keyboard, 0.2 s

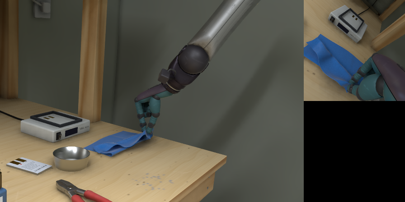R 11 312 995, 1 100 0, -87 0 50, 0, tips 14 37 125, 17 51 125, 6 45 63, -10 43 56, -22 42 51. Camera 360, 2 23 97, 100 -9 0

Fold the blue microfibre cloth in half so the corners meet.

> a18 r9 w18 e7
